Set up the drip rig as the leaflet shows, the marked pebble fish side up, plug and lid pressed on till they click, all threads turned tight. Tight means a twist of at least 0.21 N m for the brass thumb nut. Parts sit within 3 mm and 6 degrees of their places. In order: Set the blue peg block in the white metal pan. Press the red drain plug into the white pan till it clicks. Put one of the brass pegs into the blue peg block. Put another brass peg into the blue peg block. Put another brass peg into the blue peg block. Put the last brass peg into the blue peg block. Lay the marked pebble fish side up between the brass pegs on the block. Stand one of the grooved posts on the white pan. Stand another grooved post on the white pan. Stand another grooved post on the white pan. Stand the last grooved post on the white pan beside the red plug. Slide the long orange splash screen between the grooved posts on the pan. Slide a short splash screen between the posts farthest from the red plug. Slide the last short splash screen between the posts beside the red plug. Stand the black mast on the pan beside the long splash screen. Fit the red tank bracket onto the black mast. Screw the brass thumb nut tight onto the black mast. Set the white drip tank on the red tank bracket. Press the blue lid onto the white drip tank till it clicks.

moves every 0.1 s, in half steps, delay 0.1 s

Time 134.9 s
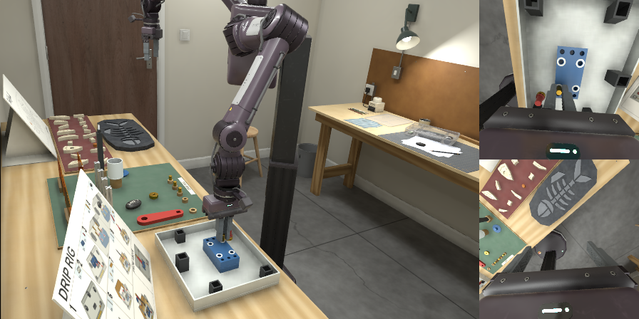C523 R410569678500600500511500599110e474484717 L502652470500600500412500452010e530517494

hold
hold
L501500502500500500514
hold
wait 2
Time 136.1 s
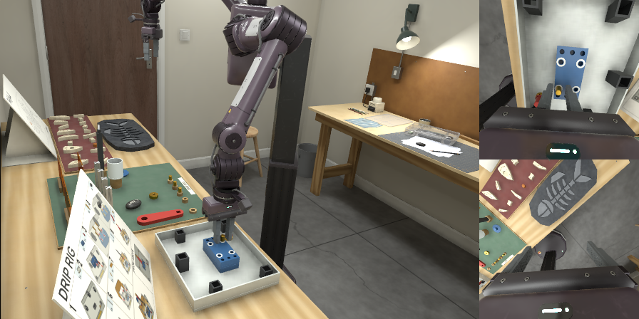C523 R410569678500600500511500599110e474484717 L502653470500600500412500452024e530517494

L492472523
L481474547e519488509
L469482570
L459490582
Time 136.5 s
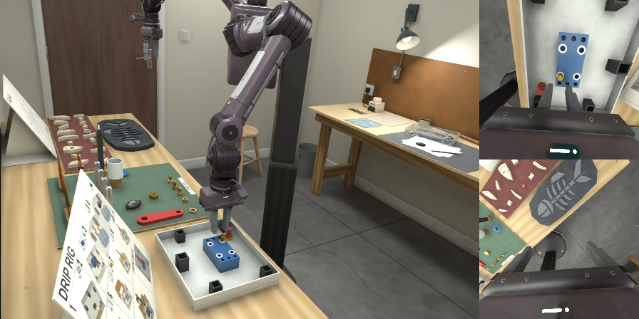C523 R410569678500600500511500599110e474485717 L497648479500600500412500452024e533514496

L457496588
L454498591
L455498593e483520490
L456498592
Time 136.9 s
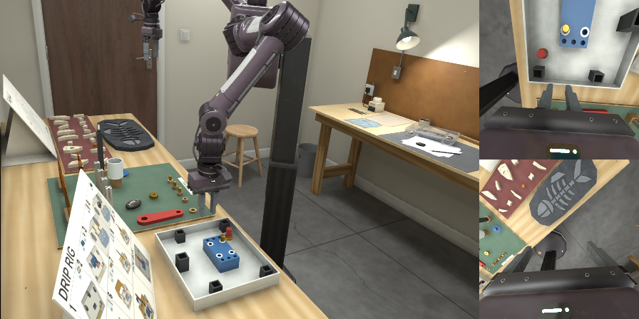C523 R410569678500600500511500599110e474484717 L487647499500600500412500452024e530516495

L456498592
L456498592500502500500
L456496592
L456496592
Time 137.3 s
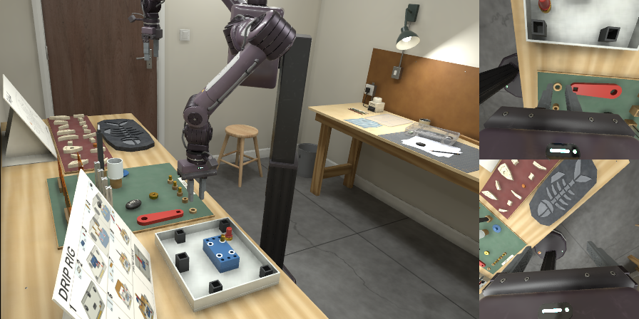C523 R410569678500600500511500599110e474484717 L477647519500600500412500452024e520522491

L456498590
L456500590
L458500587
L467506570
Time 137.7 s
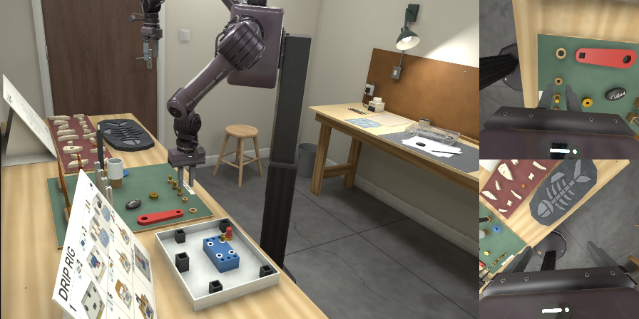C523 R410569678500600500511500599110e474484717 L466647538500600500412500452024e500530490

L476514551
L487518531
L497516514
L502510506
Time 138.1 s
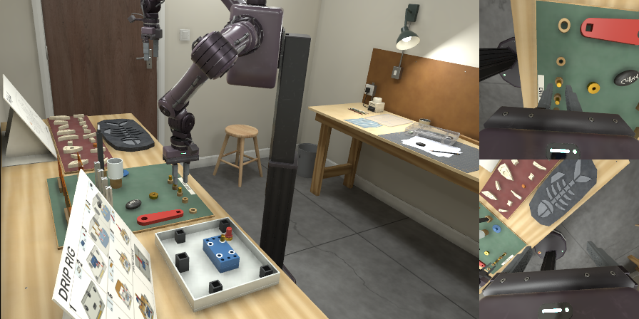C523 R410569679500600500511500599110e474484717 L462651546500600500412500452024e489535492

hold
hold
hold
L500516500
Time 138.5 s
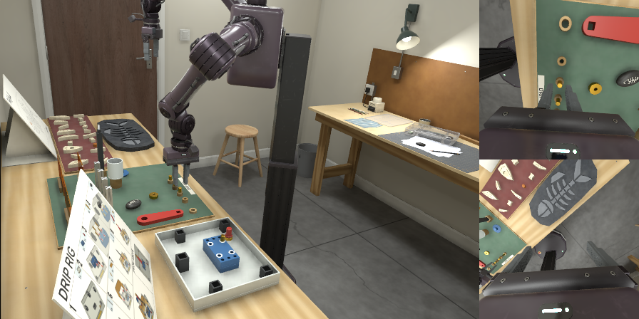C523 R410569678500600500511500599110e474484717 L463651546500600500412500452024e489535492

L500532500
L503532501
L503522501
L503510501
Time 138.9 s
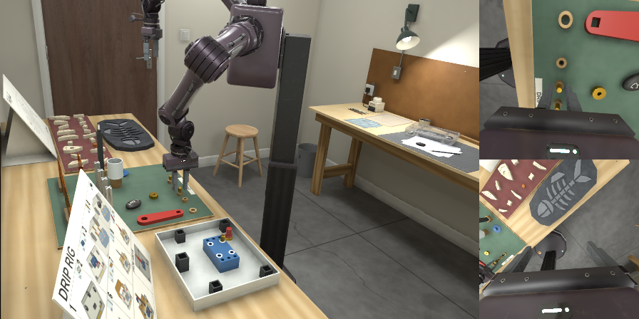C523 R410569678500600500511500599110e474484717 L462658546500600500412500452024e485538493

L504502500498500501500
hold
L503498503500500500476
hold
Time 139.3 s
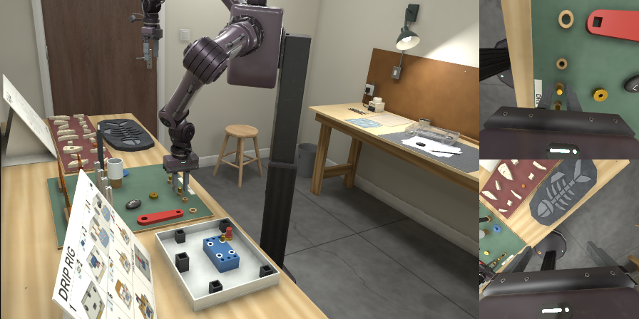C523 R410569678500600500511500599110e474484717 L463658546500600500412500452024e485538493

hold
hold
L503500501
hold
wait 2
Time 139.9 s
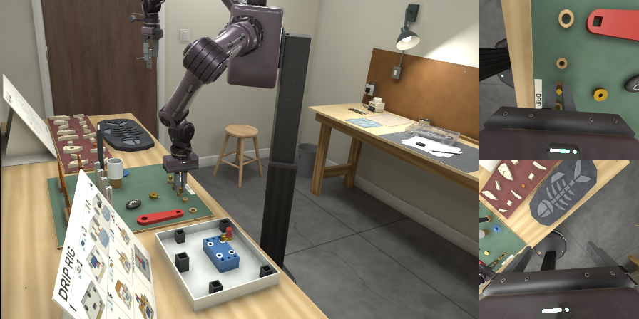C523 R410569678500600500511500599110e474484717 L462658546500600500412500452010e485538493

L503480501
L505460496
L512454477
L521460457
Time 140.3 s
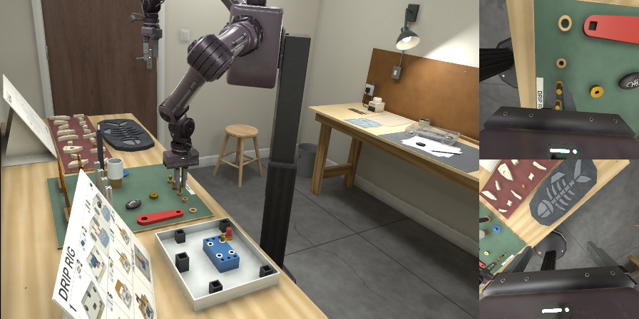C523 R410569678500600500511500599110e474484717 L463652543500600500412500452010e491534491

L533472430
L539482408e607462492
L541488400e605466501
L541490400e591466510
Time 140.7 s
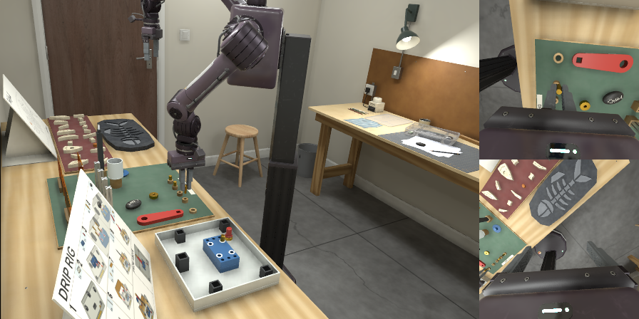C523 R411569678500600500511500599110e474485717 L471647525500600500412500452010e514526490

L542490398e575466514
L542490398e561470516
L541490400e550474516
L542490400500498500500
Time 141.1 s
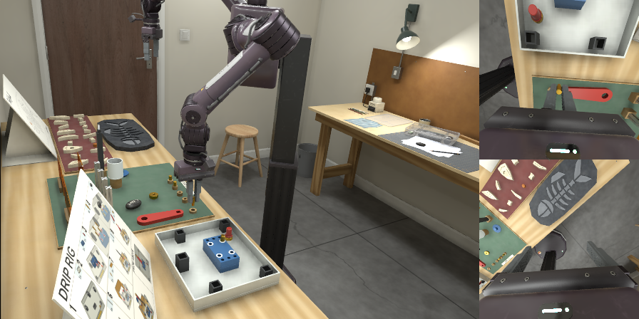C523 R410569678500600500511500599110e474484717 L480645502500600500412500452010e528519494

L542490398
L542490398
L541490400e509492505
L540492405e505500502
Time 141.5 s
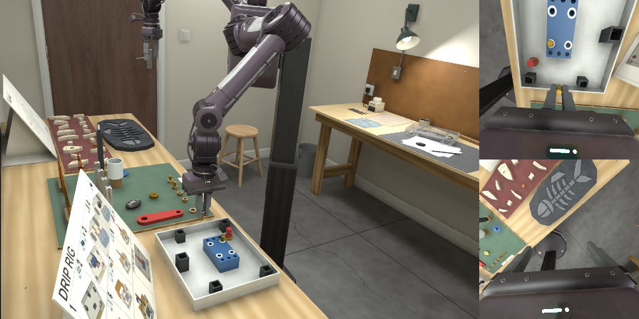C523 R410569678500600500511500599110e474485717 L489643479500600501413500452010e533515496

L534502421
L525512440
L515518468
L506520489
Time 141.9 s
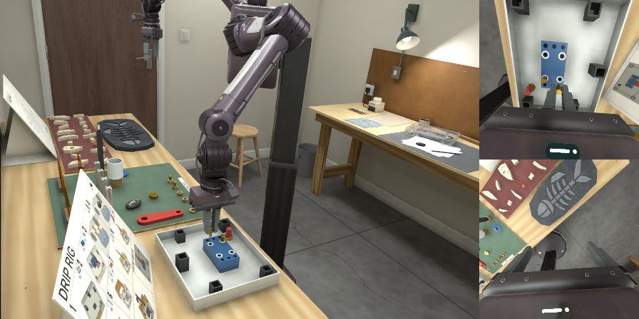C523 R410569678500600500511500599110e474485717 L494646466500600501413500452010e531516495

L502512499
hold
hold
hold
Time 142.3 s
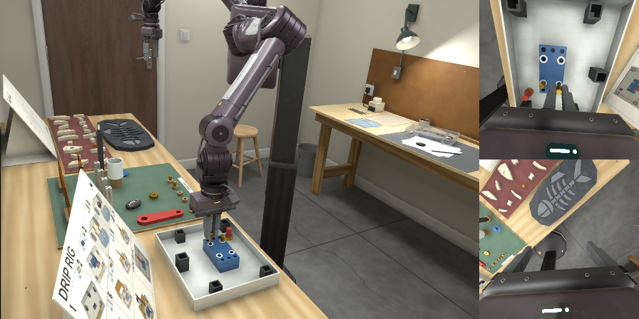C523 R410569678500600500511500599110e474485717 L494648465500600500413500452010e530517494

hold
hold
hold
hold
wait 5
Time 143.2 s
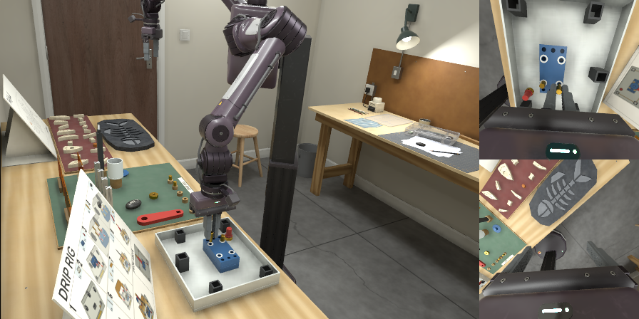C523 R410569678500600500511500599110e474485717 L494648465500600500413500452010e530517494

L502502504
L502504504
L501504502
L503506501
L503510501
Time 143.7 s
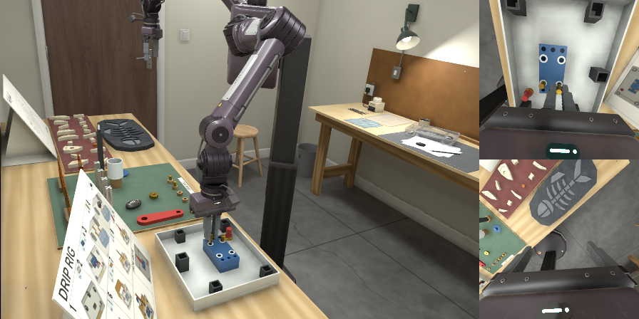C523 R410569678500600500511500599110e474485717 L494649466500600500413500452010e529518494

L503510501
L503508501
L503508503
L503508503
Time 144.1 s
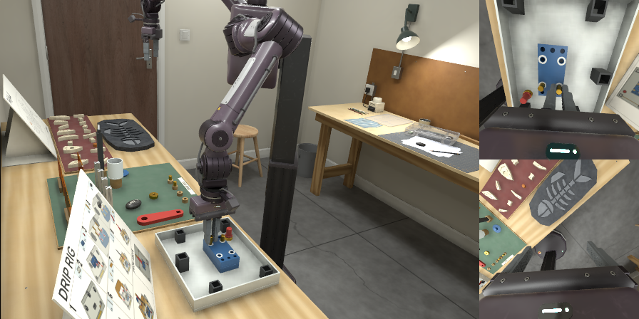C523 R410569678500600500511500599110e474485717 L494651466500600500413500452010e527519493

L501506502
hold
hold
L503498501500500500514
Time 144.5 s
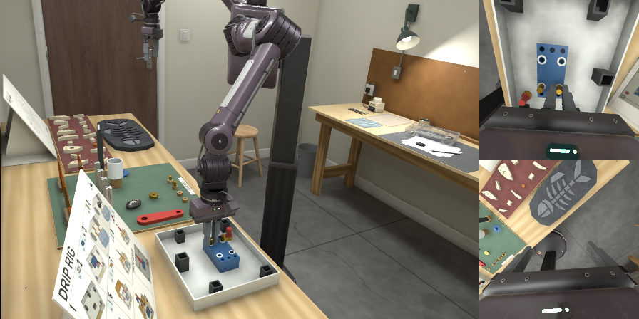C523 R410569678500600500511500599110e474485717 L494653466500600500413500452010e526520493

hold
hold
hold
hold
hold
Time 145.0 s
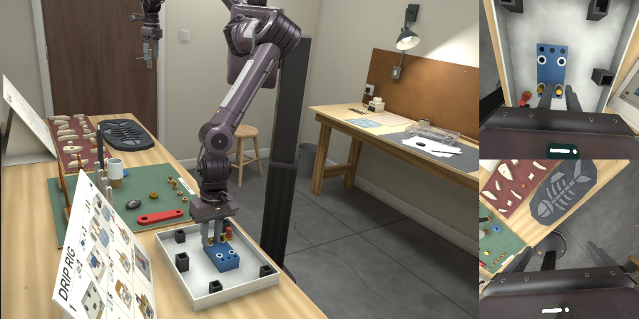C523 R410569678500600500511500599110e474485717 L494653466500600500412500452024e526520493

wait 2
L500480506
L499464513
L491466534e524486510
L479476559e518492507
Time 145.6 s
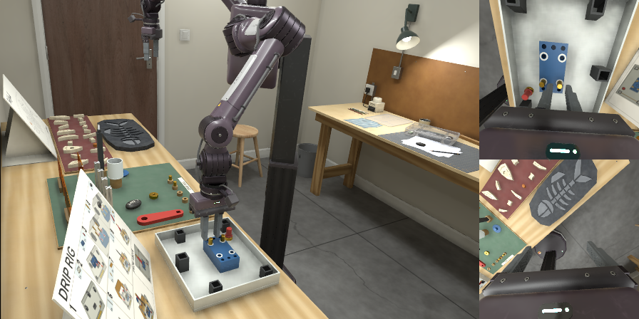C523 R410569678500600500511500599110e474485717 L493647469500600500413500452024e530517495

L467486581e508498503
L462496596e495504498
L462500601e491510495
L459500600
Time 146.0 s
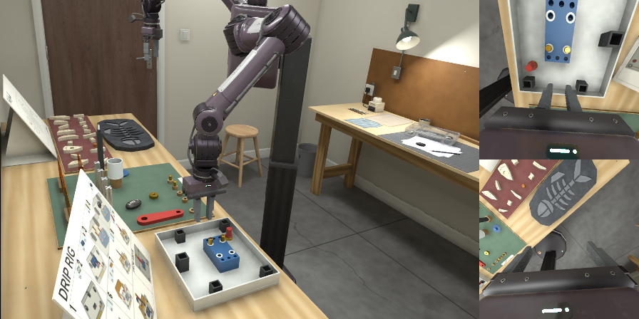C523 R410569679500600500511500599110e474484717 L485646488500600500413500452024e531517495

L461500599
L464500600
L462500601
L459500600e444532485
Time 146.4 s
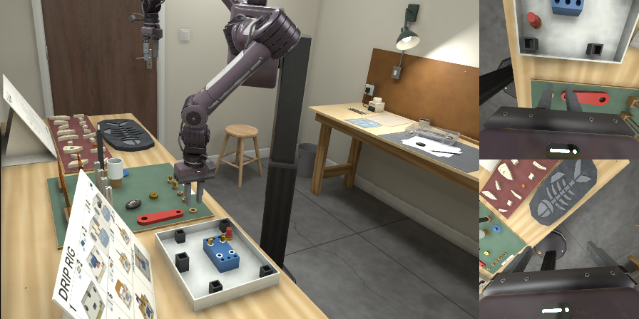C523 R410569678500600500511500599110e474484717 L476646510500600500413500452024e523521492

L461500599500502500500e434534487
L462500601e419536488
L462500601
L461500599
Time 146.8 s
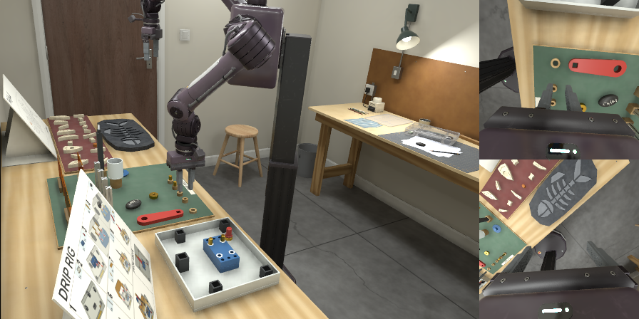C523 R410569678500600500511500599110e474484717 L467646532500600500412500452024e506528490

R503500503 L463502598498500501500
L464502595
L470508582
L478516561
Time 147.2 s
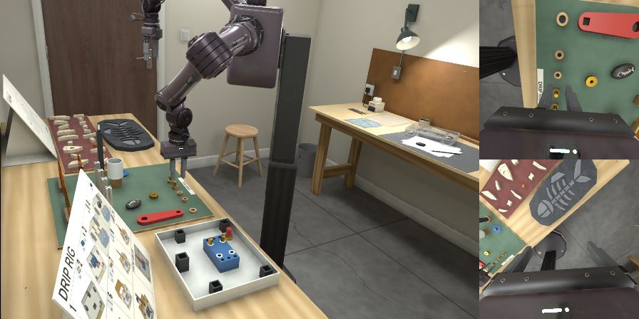C523 R410569679500600500511500599110e474484717 L458648552500600499412499452024e482536494

L489518535
L498516516
L502510506
hold
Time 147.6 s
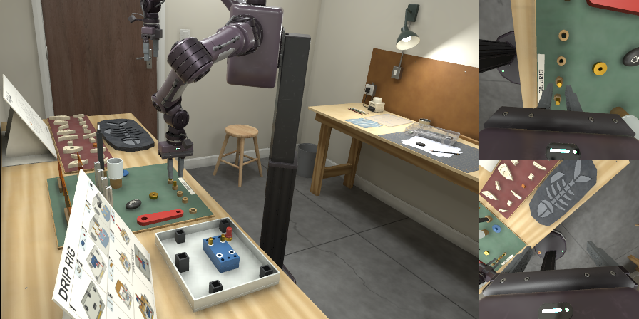C523 R410569679500600500511500599110e474484717 L457651557500600499412499452024e475540498

hold
hold
L500516500
L500532500
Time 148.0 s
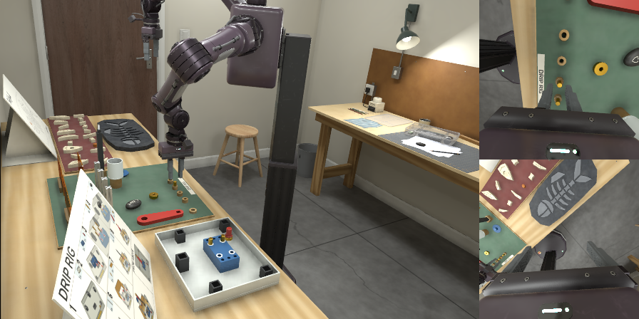C523 R410569679500600500511500599110e474484717 L456653557500600499412499452024e474540498

L503532501
L503524501
hold
L503502501
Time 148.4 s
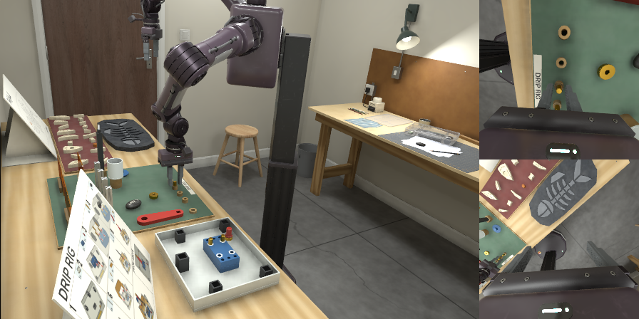C523 R410569679500600500511500599110e474484717 L456658557500600499412500452024e472543499

hold
L503498501500500500476
hold
hold
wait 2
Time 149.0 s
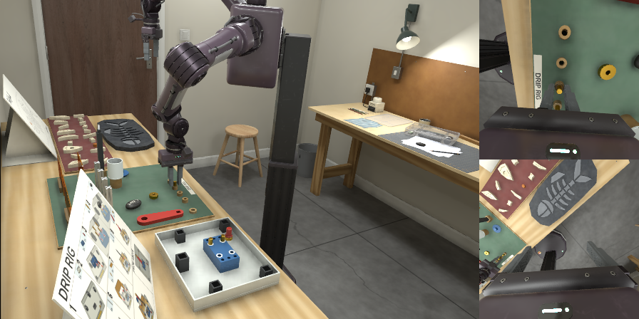C523 R410569679500600500511500599110e474484717 L456658557500600499412500452011e472543499

hold
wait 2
L503480501
L504462498
L512458482
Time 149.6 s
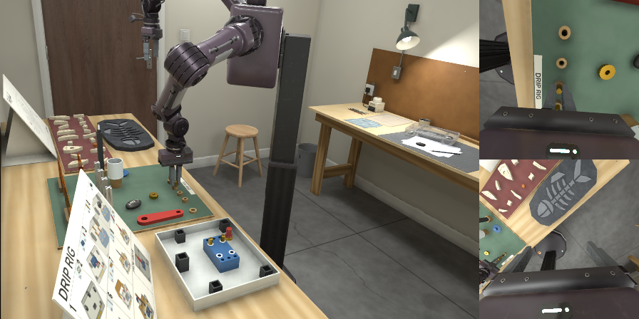C523 R410569679500600500511500599110e474484717 L456655557500600499412500452010e474541498

L523462462
L535472438
L546482420
L552488411
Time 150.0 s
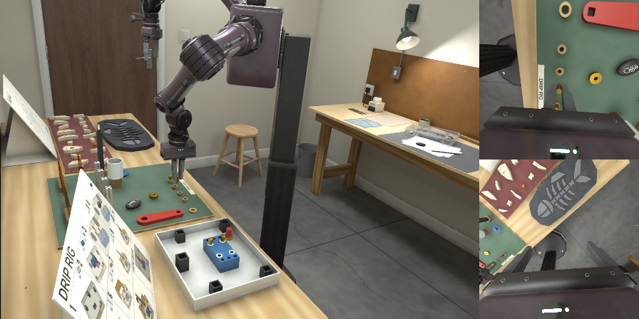C523 R410569679500600500511500599110e474484717 L462648546500600499412499452010e493533491

L551490409e616460486
L550490407e612464498
L551490409e599464508
L551490409e587464516
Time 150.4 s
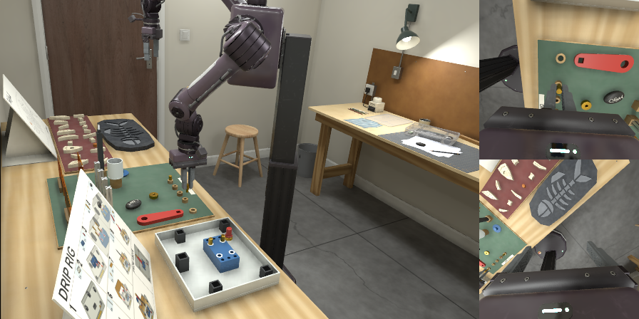C523 R410569678500600500511500599110e474484717 L473646526500600500412500452010e518524491

L550490407
L550490407498498501500
L551490409
L551490409e538478519
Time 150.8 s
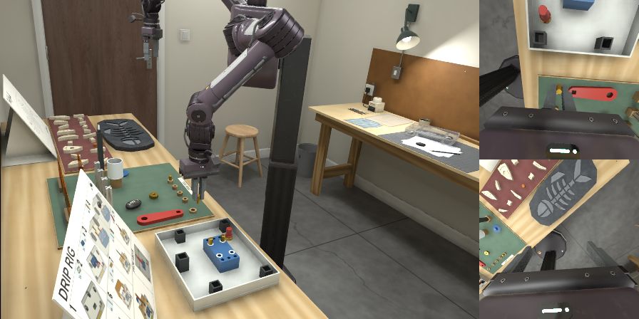C523 R410569678500600500511500599110e474485717 L484644505500600499412499452010e532516495

L551490409e533482516
L550490407500500500500e525486513
L553490408
L551490409
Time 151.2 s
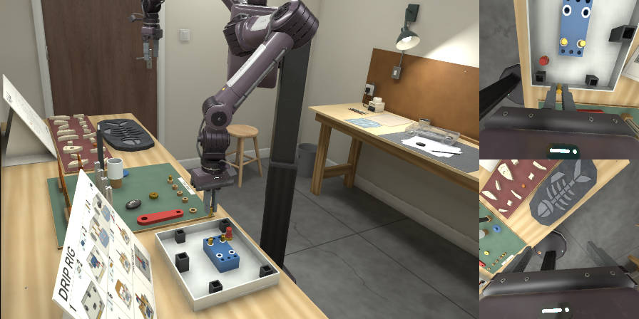C523 R410569678500600500511500599110e474484717 L495643485500600499412499452010e538512499

L551490409
L549494414
L542502424
L531514446e486524488
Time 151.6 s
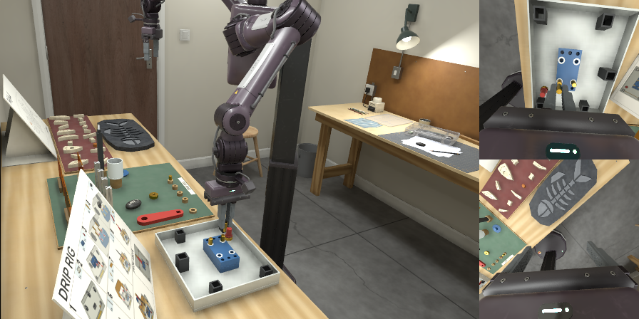C523 R410569678500600500511500599110e474484717 L505641465500600500412499452010e537512498

L519524468
L507526486
L506520498
L503510503
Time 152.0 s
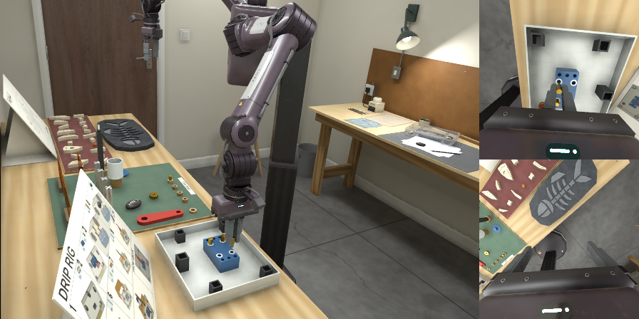C523 R410569678500600500511500599110e474485717 L508647458500600500412499452010e534516496

hold
hold
hold
hold
hold
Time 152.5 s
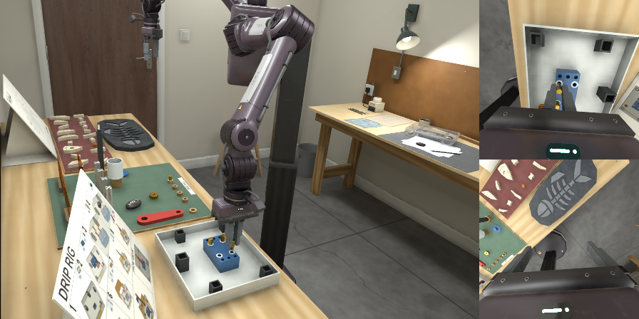C523 R410569678500600500511500599110e474485717 L509648458500600499412499452010e534516496

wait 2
L501500502
L501502502
L503502501
L503504501
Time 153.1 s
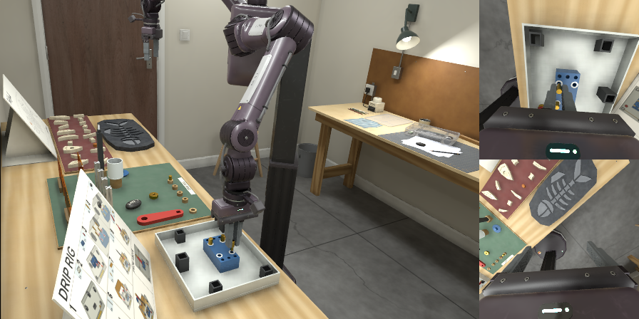C523 R410569678500600500511500599110e474485717 L508648458500600499412499452010e534517496

L501506502
L501506502
L503506501
L503506503
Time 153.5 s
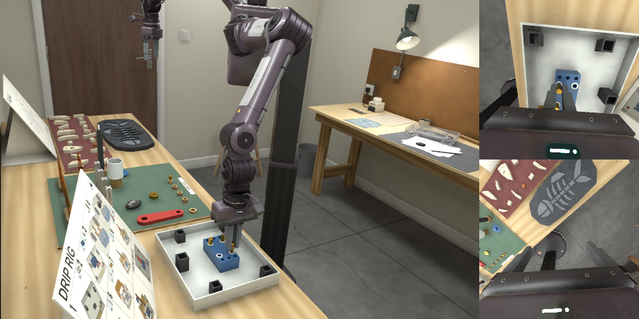C523 R410569678500600500511500599110e474485717 L508650458500600499412500452010e533518495

L503506501
L503508501
L501508502
L501506502
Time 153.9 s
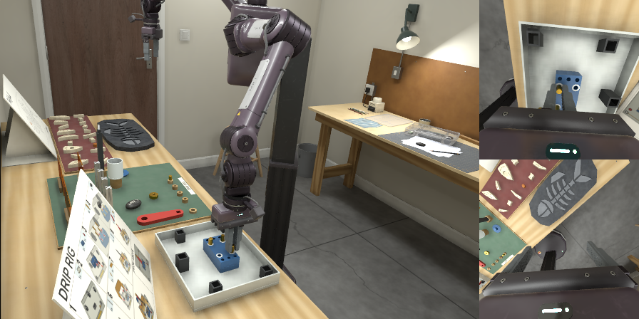C523 R410569678500600500511500599110e474485717 L508652458500600499412499452010e532519495

L503504501
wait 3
L503500501500500500514
hold
hold
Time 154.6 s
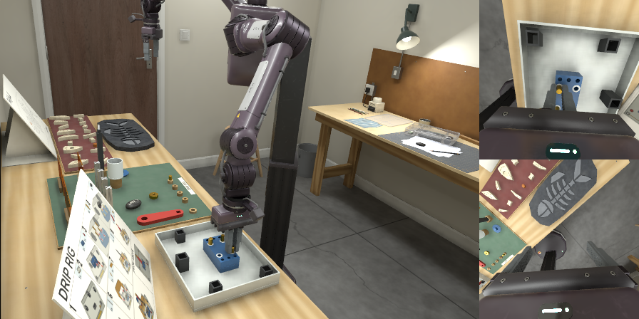C523 R410569679500600500511500599110e474485717 L508652458500600499412499452010e532520495

hold
hold
hold
L502498504
hold
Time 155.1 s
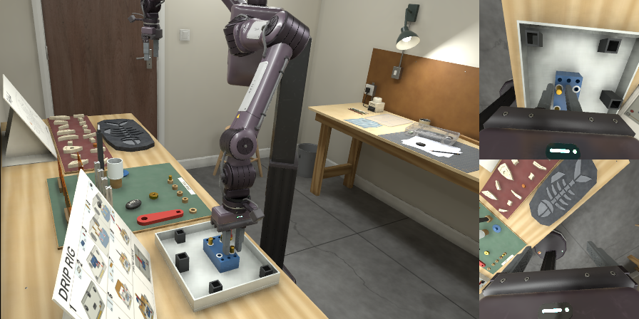C523 R410569678500600500511500599110e474485717 L508653458500600499412500452024e532520495

hold
L503498501
hold
L500490504
L497472512
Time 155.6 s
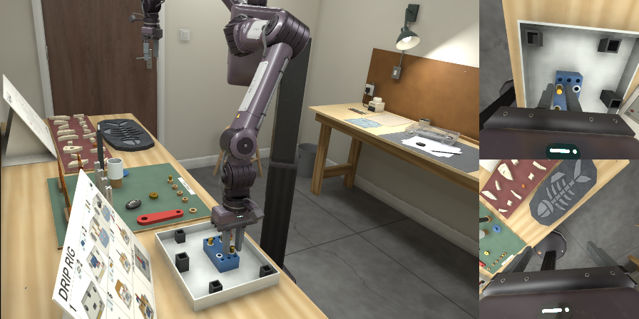C523 R410569678500600500511500599110e474485717 L508653458500600499412500452024e532519495

L489460531
L474458557
L462466579e523480514
L456478590
